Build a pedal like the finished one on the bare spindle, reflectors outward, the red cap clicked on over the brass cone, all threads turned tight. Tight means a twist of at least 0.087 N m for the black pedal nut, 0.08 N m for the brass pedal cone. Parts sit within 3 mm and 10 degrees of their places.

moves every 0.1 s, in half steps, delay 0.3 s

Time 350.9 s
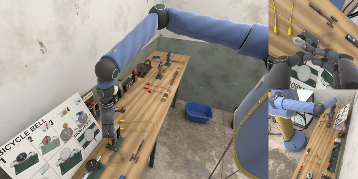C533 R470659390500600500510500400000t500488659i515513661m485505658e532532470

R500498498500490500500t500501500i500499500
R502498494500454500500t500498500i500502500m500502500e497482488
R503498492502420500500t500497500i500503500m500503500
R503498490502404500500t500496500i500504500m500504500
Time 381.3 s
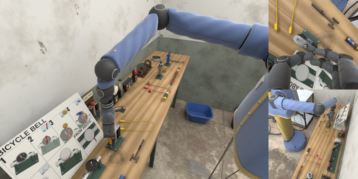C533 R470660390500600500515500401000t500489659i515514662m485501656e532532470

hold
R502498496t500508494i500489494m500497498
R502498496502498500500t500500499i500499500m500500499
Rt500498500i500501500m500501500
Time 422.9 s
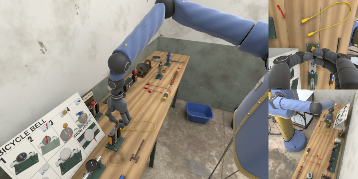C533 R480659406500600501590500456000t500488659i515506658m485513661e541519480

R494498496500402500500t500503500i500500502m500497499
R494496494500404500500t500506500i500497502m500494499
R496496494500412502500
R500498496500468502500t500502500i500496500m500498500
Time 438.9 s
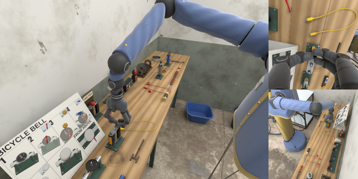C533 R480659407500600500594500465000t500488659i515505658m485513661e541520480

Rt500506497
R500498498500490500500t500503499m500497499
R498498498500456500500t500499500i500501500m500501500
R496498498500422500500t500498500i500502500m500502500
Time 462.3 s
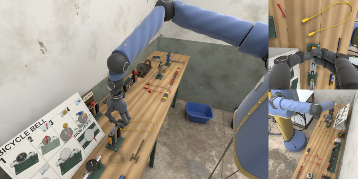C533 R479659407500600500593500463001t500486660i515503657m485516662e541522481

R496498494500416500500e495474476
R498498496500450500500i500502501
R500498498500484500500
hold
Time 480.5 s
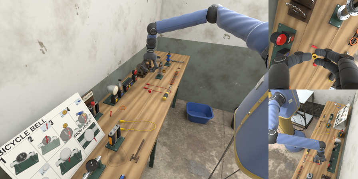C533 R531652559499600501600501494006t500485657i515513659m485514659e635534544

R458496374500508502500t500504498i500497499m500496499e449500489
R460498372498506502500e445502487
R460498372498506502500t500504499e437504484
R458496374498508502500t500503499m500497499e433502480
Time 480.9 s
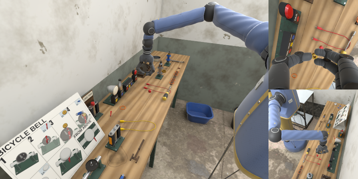C533 R522649533498600502599502487005t500485658i515512659m485513659e628531542

R458498374498508502500i500498500e426498475
R458498374498506502500t500501499i500499500m500498499e418478465
R458496374500506502500t500501500m500498500e415476461
R458496374500508502500m500499500e415490459
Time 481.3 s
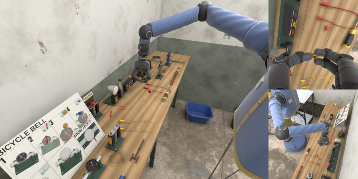C533 R512649505497600502598503481004t500486658i515512659m485513659e614530539

R460498374498508502500t500501500i500500501e417506459
R458496376498506502500t500500499e417506455
R460498376500506502500m500499500e415506449
R460498374500506502500t500500499e412506441
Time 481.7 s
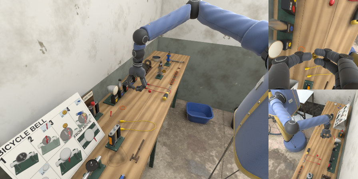C533 R502650477496600503597505476005t500485659i515512659m485513660e595526530

R458496372498506502500t500500501i500500499e414508437
R458496374498508502500m500500499e416512433
R460498374500508502500e417512429
R460498378500506502500t500501500e419514423
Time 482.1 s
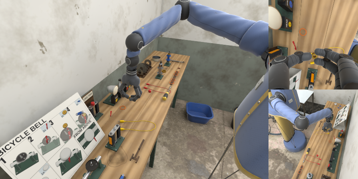C533 R493649449495600503595506471006t500484658i515513660m485513660e574526518

R460498380500506502500t500501499e425514423
R463498384500506502500m500499500e430484412
R468498398500506502500t500502498e440468412
R473496416500504502500i500499500e456484431
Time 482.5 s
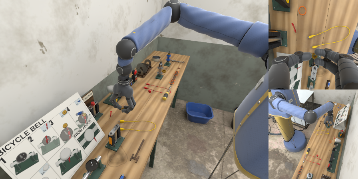C533 R484650426494600503594507466007t500484659i515513660m485513659e555527501

R480498433498504502500e467504450
R485496451
R490496467500502502500
R497498480
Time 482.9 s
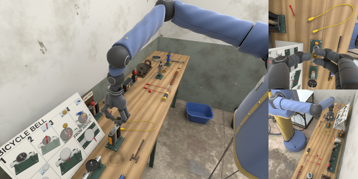C533 R476650401493600504592508462006t500485658i515513660m485514660e541523481

R499498490
hold
hold
hold
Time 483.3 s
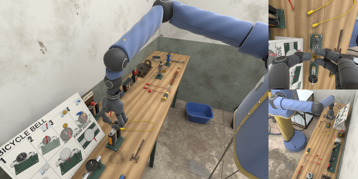C533 R474649395492600504591509460006t500485658i515513660m485514660e537524475

hold
hold
R500500498
hold
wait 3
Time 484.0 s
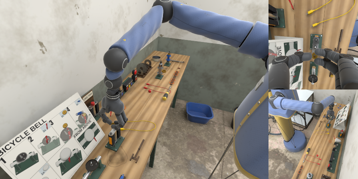C533 R474650395492600504591509461006t500485658i515513660m485514660e537524475

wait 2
R506510508
R509520515
R507524512
R504522502
R502512496
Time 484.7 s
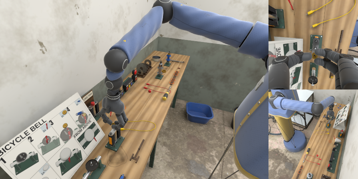C533 R474652397492600504591509461006t500485658i515513660m485514660e537525476

hold
hold
hold
R502498498
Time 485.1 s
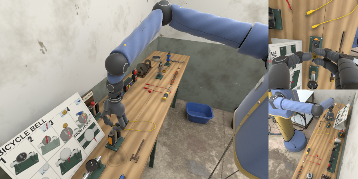C533 R475656398492600504591509461006t500485658i515513660m485514660e538528477

R502502498
R500508498
R500508498
R502508496
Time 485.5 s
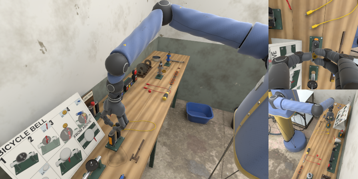C533 R475655398492600504591509461006t500485658i515513660m485514660e538528478

R502508496
R502508498
R502508498
R502508498
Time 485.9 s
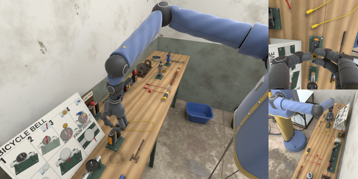C533 R475658398492600504591509461006t500485658i515513660m485514660e537529477

R502496498
Rt500501500i500499499
Rm500498499
hold
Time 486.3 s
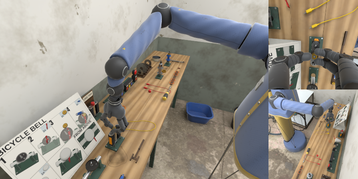C533 R475660398492600504591509461006t500485658i515512660m485513659e537531477

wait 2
R500490498498500496500
R500484498498502494500t500501500m500499500
R500478498496502492500t500499500i500501500m500500499
R502476496496500492500t500497500i500502500m500501498
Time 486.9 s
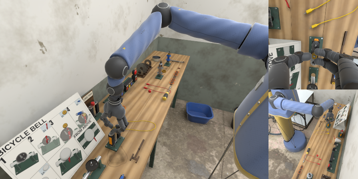C533 R475659398493600504592508461006t500484658i515512659m485513660e537530477

R504482498498498494500t500495500i500506500m500505499
R504492498498498494500t500487501i500514501m500513500
R502496496t500481501i500521502m500520501
R504498496t500481508i500526514m500526514
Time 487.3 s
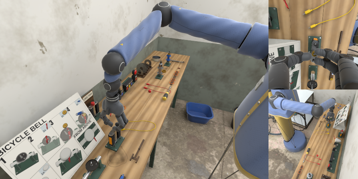C533 R475655398498600501592502460008t500483658i515513659m485514660e537529478

R508498494t500476517i500526518m500526518
hold
R506498496
R508498496i500502502
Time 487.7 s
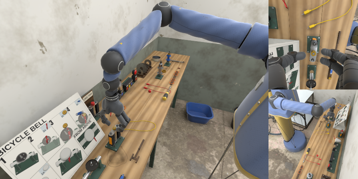C533 R476655398500600500592500460043t500466661i515532663m485532664e538529478

R508498496
R506498494
R506498494t500499500
R508498494
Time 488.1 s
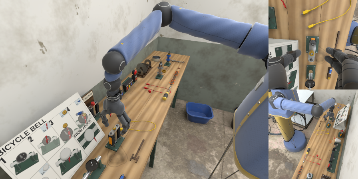C533 R477655397500600500592500460079t500449677i515550678m485550678e538529478

hold
R506496496
R508496496
R506498494
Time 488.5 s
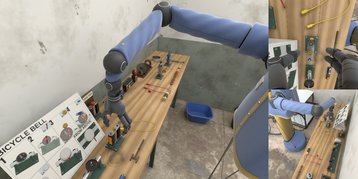C533 R478655397500600500592500460079t500449676i515550678m485550678e538529479

R506498494
R506498496
R506498496
R508498494
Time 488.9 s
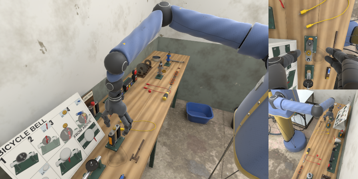C533 R479655396500600500592500460079t500448677i515550678m485550678e538529479

R508498494
R508498496
R506498496
R506498496
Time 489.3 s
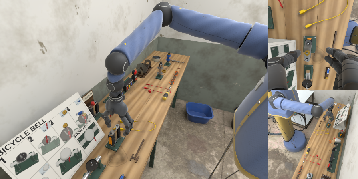C533 R481655395500600500592500460079t500448677i515550678m485550678e538529479

R504498496
hold
hold
R514498501
